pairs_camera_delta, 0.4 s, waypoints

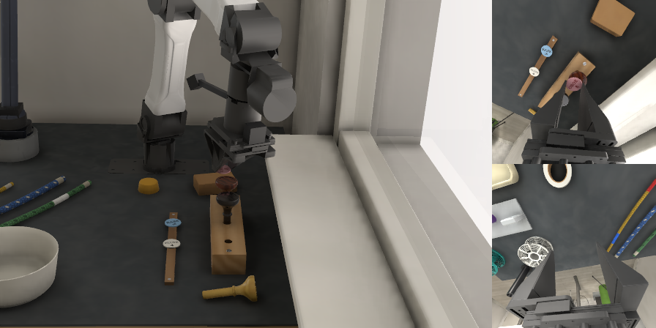R -745 23 1093, -3 92 40, 100 1 5, 75. L -38 -1 1240, -11 87 48, 87 -15 48, 27. Camera 628, 4 -91 -41

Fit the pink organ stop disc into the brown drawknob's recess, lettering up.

L: position x=+1 y=+3 z=-1 rotation rx=-0.3 ry=-0.2 rz=-0.3 grip=-10
